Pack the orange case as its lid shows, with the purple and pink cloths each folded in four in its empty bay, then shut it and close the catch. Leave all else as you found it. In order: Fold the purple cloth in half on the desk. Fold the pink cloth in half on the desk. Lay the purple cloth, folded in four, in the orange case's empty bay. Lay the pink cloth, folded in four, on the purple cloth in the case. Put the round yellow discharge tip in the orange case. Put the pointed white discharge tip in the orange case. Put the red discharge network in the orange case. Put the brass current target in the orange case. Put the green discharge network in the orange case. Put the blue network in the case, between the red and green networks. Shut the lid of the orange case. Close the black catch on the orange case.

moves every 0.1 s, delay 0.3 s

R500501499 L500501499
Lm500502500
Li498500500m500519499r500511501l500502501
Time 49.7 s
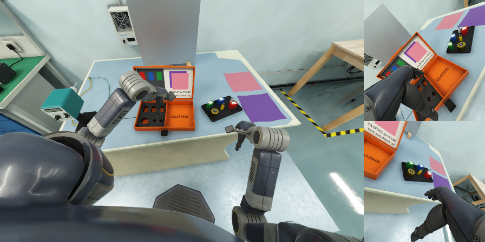C555 R564630318500600500529500596096t515488623i521606624m504606625r487607622l472604602e553633238 L475611349500600500472500404096t515512623i521394624m504394625r487393622l472396602e409606300

L500500499i496500500m500544485r500542494l502524507
Li495500500m501555462r502563467l506554496
Lm502541456r503551448l507561468
Li498500500m502517469r502523457l505538455
Ll501511465
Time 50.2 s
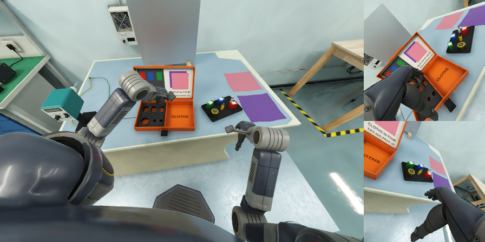C555 R564630318500600500529500596096t515488623i521606624m504606625r487607622l472604602e553633238 L475611349500600500472500404080t515512623i517394624m504439609r488438613l474424609e409606300

Lm500501494l500500486
Lm500500496r500500498l500499494
Rm500498500 Lm500500497r500500498
Ri498500500m500481499r500489501l500498501 Lr500500498
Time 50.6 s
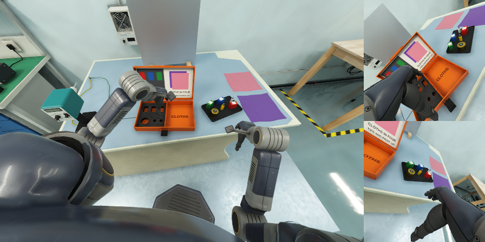C555 R564630318500600500529500596096t515488623i521606624m504606625r487607622l472604602e553633238 L475611349500600500472500404072t515512623i515395624m506456577r490461570l478462563e409606300

Ri496500500m500456485r500458494l502476507 Lr500500498
Ri495500500m502445462r502437467l506446496
Rm502459456r503450448l507439468 Lr500500498
Ri498500500m502483469r502477457l505462455 Lr500499499
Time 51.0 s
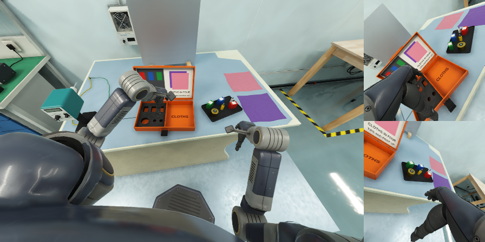C555 R564630318500600500529500596092t515488623i519605624m504584623r487590622l472597606e553633238 L475611349500600500472500404072t515512623i515394624m506456575r490461568l478461560e409606300

Rl501489465 Lr500499499
Rm500499494l500500486
Rt500501500i500499500m500500496r500501495l500501494 Lt500499500i500501500
R492499509501499501500t500509501i500491501m500500497 L504505505500502499500t500491502i500509502
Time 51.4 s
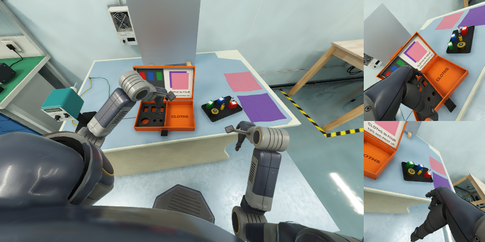C555 R564630318500600500529500596072t515488623i516605624m506544579r490539571l479538566e553633238 L475611349500600500472500404072t515512623i515394624m506456575r490460567l478461560e409606300

R478498525501498504500t500513501i500489501 L511513514499504496500t500488501i500512501
R470497536501497505500t500515501i500485501 L515518520498506495500t500485501i500515501
R468496538502497505500t500513500i500486500 L515519522498506495500t500489500i500512500
R468496537502497506500t500513500i500487500 L515518521498506494500t500489500i500512500
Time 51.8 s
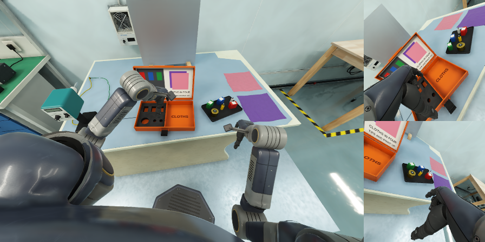C554 R560629323497600501528500596059t515496624i516597625m506544575r490540567l478539560e554632243 L477613352502600499469500405060t515505625i515403625m506456575r490460566l478461560e410607300

R468496537502497506500i500493500m500500499r500500499l501500499 L515518520499506494500t500495500i500505500l501500499
R469496537502497505500t501524497i501479497m500500497r500500497l501500497 L515518521499506494500t501479498i501520498m500500497r500500498l501500498
R469497537502497505500t500505500i500494500m500500499r500500499l500500499 L516518521498506494500t500496500i500502500m500500499r500500499l501500500e506499506
R477498527502498504500t499497500i499504500m500500501r500500501l500500501 L511513515499504496500t500497500i500504500
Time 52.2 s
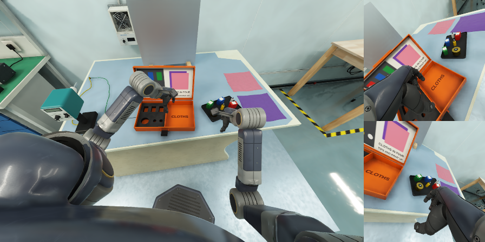C555 R544627342488599502522501597034t515513624i516580625m506544574r490540566l479539560e553629256 L485622363511599494459499409038t515490625i516418625m506456575r490460566l479461560e413609300

R490499511501499502500t499490501 L504506506t499506500i499492500m500500502r500500501l500500501
Li499496500m500500501
hold
Lt500501500
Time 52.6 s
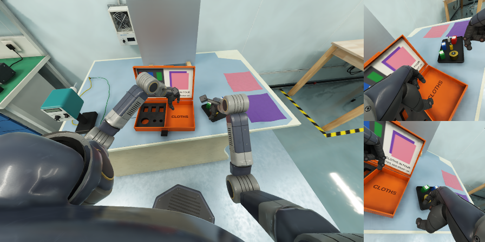C555 R536626352483599503520501598032t515515624i515579625m506544574r490540566l479539560e552625264 L489627368515598492454500411031t515485624i515422625m506456574r490460566l479461560e416609302

hold
hold
R501501498 L500501498
hold
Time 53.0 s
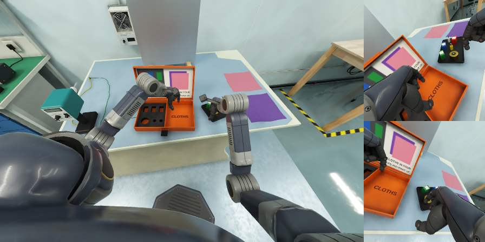C555 R536626352483599503520500598033t515514624i515580625m506544574r490540566l479539560e552625264 L489627368515598492454500411034t515487624i515420625m506456574r490460566l479461560e416609302

hold
hold
R500503499e500503500 L501503499e500502501
R500510499e500510500 L501509499e500509501
R500518499e500517500 L500518499e500517500
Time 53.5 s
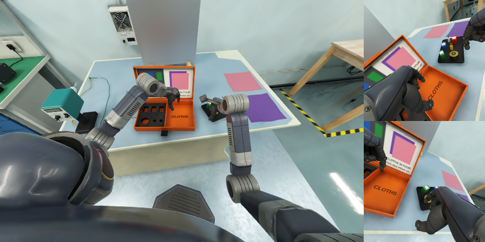C555 R536626351483599503520500598033t515514624i515580625m506544574r490540566l479539560e552625264 L489627368515598492454500411034t515487624i515420625m506456574r490460566l479461560e416609302

R500524499e500521498 L500524499e500522499
R500526499e500522497 L500526499e500523498
R500523499e500521499 L500523499e500521499
R500520499e500520501 L500519499e500519501
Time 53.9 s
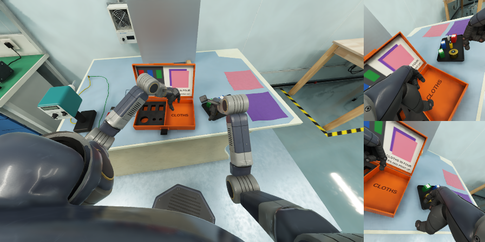C555 R536627351483599503520500598033t515514624i515580625m506544574r490540566l479539560e552625263 L489628368515599492454500411034t515487624i515420625m506456574r490460566l479461560e416610301

R500514499e500518504 L500513499e499517503
R500507499e500511504 L500506499e499509503
R500501499
hold
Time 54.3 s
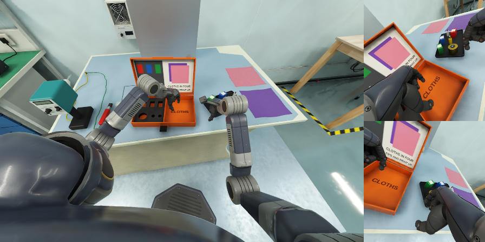C555 R536627351483599503520500598033t515514624i515580625m506544574r490540566l479539560e552624263 L489627368515598492454500411034t515487624i515420625m506456574r490460566l479461560e416609301

hold
hold
hold
B501497501
B502493503
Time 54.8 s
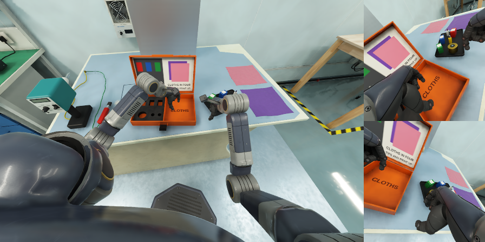C555 R536626351483599503520500598033t515514624i515580625m506544574r490540566l479539560e552625264 L489626368515598492454500411034t515487624i515420625m506456574r490460566l479461560e416609302

B503487506
B504482509
B505477511
B506472513
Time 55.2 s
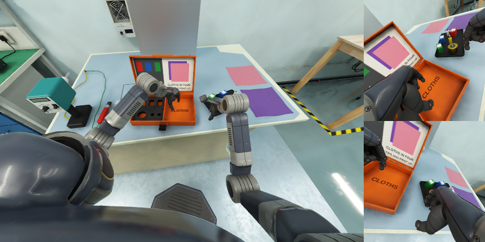C555 R536626351483599503520500598033t515514624i515580625m506544574r490540566l479539560e552625264 L489626368516598492454500411034t515487624i515420625m506456574r490460566l479461560e416609302

B508467515
B509463517
B510458520
B511454522
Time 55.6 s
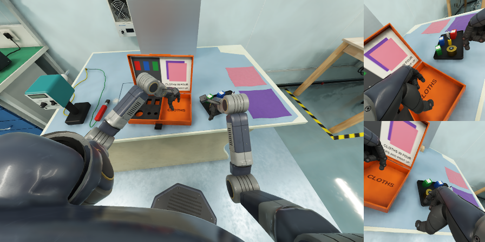C555 R536626351483599503520500598033t515514624i515580625m506544574r490540566l479539560e550625264 L489626368516598492454500411034t515487624i515420625m506456574r490460566l479461560e414609302

B512450523
B513447525
B514444527
B515441528
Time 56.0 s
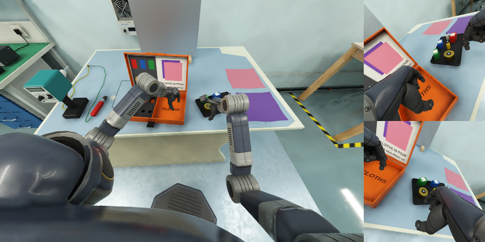C555 R536626351483599503520500598033t515514624i515580625m506544574r490540566l479539560e552625264 L489626368515598492454500411034t515487624i515420625m506456574r490460566l479461560e416609302

B516438529
B516435530
B516433530
B517432532
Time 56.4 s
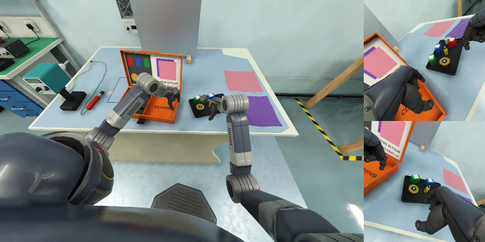C555 R536626352483599503520500598033t515514624i515580625m506544574r490540566l479539560e552625264 L489626368515598492454500411034t515487624i515420625m506456574r490460566l479461560e416609302

B518431533
B518430533
B518429533
B518429534
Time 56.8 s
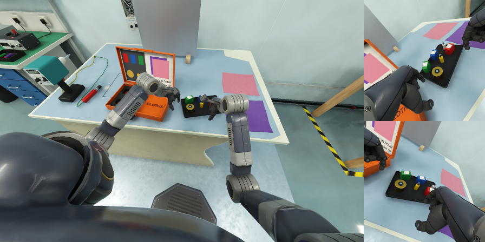C555 R536626351483599503520500598033t515514624i515580625m506544574r490540566l479539560e552625264 L489626368515598492454500411034t515487624i515420625m506456574r490460566l479461560e416609302

B518429534
B518430533
B518431532
B517433532
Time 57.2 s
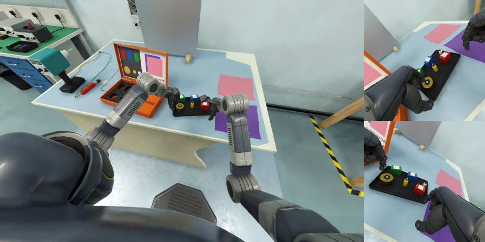C555 R536626351483599503520500598033t515514624i515580625m506544574r490540566l479539560e548625264 L489626368515598492454500411034t515487624i515420625m506456574r490460566l479461560e412609303

B516434531
B516436530
B516439529
B515442527
